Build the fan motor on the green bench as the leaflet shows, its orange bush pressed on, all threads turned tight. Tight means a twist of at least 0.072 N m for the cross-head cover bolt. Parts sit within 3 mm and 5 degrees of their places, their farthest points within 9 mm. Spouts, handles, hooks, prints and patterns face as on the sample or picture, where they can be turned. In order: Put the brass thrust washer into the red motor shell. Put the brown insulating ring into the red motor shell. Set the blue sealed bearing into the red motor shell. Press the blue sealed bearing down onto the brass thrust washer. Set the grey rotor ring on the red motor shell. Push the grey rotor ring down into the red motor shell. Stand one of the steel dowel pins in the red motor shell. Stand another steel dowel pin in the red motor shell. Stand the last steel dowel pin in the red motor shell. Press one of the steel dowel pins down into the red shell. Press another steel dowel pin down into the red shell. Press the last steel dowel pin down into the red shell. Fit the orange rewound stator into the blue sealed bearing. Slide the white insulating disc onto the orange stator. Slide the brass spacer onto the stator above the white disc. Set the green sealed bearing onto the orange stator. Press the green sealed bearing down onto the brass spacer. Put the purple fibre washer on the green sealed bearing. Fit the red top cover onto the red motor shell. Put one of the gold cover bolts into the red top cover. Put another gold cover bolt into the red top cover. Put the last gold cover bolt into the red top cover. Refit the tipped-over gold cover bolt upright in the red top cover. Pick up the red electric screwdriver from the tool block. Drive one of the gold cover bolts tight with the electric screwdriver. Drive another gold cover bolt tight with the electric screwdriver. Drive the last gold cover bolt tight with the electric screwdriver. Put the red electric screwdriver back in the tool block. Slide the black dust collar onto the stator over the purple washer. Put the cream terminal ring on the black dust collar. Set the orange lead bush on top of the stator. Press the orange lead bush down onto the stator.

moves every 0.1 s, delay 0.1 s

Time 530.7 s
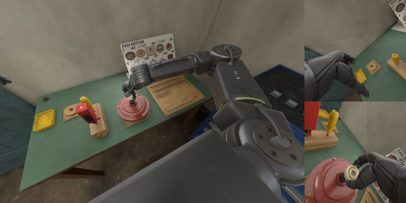C553 R469604335500600500426500568042t513513605i521567605m505568605r492536547l481535543e561552331 L387554297500600500545500411081t513510603i518411604m503410605r489410602l476412586e380517202

R501504499
R501504500
hold
hold
hold
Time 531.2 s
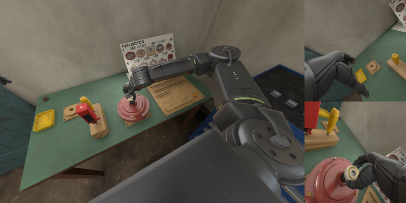C553 R469606335500600500426500568042t513513605i521567605m505568605r492536547l481535543e561552331 L387554297500600500545500411081t513510603i518411604m503410605r489410602l476412586e380517202

hold
R501504499
R501509499
R501514499
R501516499
R501515499
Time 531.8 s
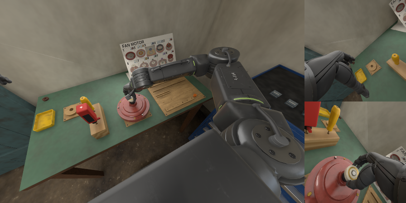C553 R469609335500600500426500568042t513513605i521567605m505568605r492536547l481535543e561554331 L387554297500600500545500411081t513510603i518411604m503410605r489410602l476412586e380517202

R501512499
R501507500
hold
hold
hold
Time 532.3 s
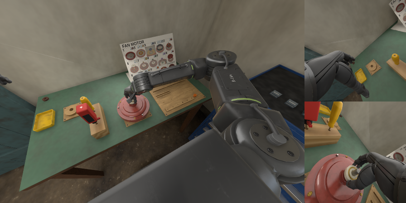C553 R469613335500600500426500568042t513513605i521567605m505568605r492536547l481535543e561556330 L387554297500600500545500411081t513510603i518411604m503410605r489410602l476412586e380517202

Rt501512498i498494499m500494498
R500499499t500504500i499498500m500498500
Rt500499500i500501500m500501500
Rt500499500i501501500m500502500
R501499499t500499500i501501500
Ri500501500
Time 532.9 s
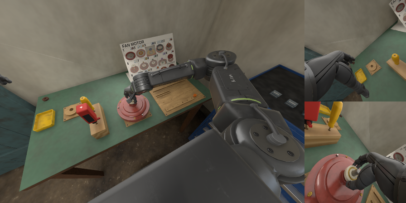C553 R469613335500600500426500568045t513511605i521568605m505569605r492536547l481535543e561556330 L387554297500600500545500411081t513510603i518411604m503410605r489410602l476412586e380517202

R501498499
R501494499m500499500
R501489499
R501483500
R501478500i500499500m500499500r500500501l500500501
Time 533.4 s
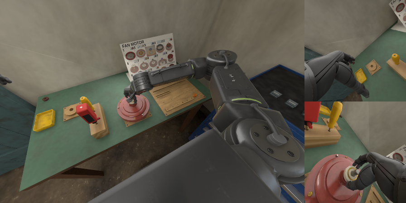C553 R469610335500600500426500568046t513511605i520569605m505569605r492536547l481535543e561555330 L387554297500600500545500411081t513510603i518411604m503410605r489410602l476412586e380517202

R501475500r500498505l501498504
R501476499r500499504l500499503e500484501
R500482499r500498504l501498505e499488500
Rr500500504
hold
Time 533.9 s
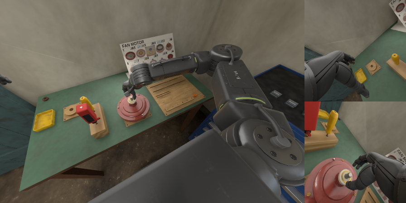C553 R469602335500600500426500568045t513511605i520568605m505568605r492534551l482533547e561550331 L387554297500600500545500411081t513510603i518411604m503410605r489410602l476412586e380517202

R501499499
Rr500500502l500500501
hold
R504496500t500505500i499495500m500495500
R508490501501499500500
R518488504501498500500t500505500i500495500m500495500
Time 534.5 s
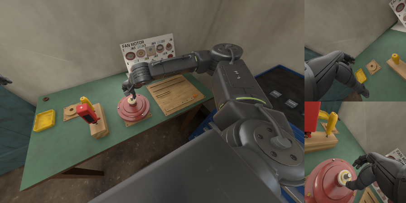C553 R470601335500600500426500568039t513514605i520565605m505565605r492534555l482533550e562550330 L387555297500600500545500411081t513510603i518411604m503410605r489410602l476412586e380517202

R532490508500497500500t500504500i500496500m500496500
R545497512500497500500t500504500i500498500m500498500
R555504515500496500500t500501500i500498500m500498500
R561510517500496500500t500503500i500498500m500498500
R564513517500496500500t499500500i500499500m500499500
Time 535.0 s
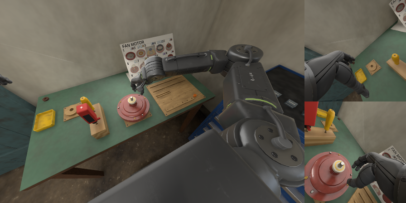C553 R485600340500600500423500564031t513518605i520561605m505561605r492534555l482533550e581550323 L387555297500600500545500411081t513510603i518411604m503410605r489410602l476412586e380517202

R564514517500496500500
R564515517500496500500
R563515517500496500500
R563515517500496500500
R563514518500496499500
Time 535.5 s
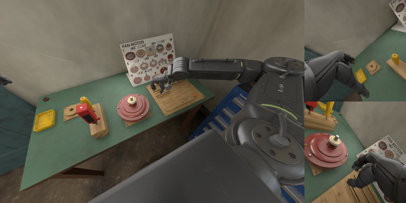C553 R511606347500600500420500560030t512518605i520560605m505560605r492534555l482533550e601552306 L387555297500600500545500411081t513510603i518411604m503410605r489410602l476412586e379517202

R564514518500495499500
R564514518500495499500
R564514517500495500500
R563514517501496500500
R563515517501496500500
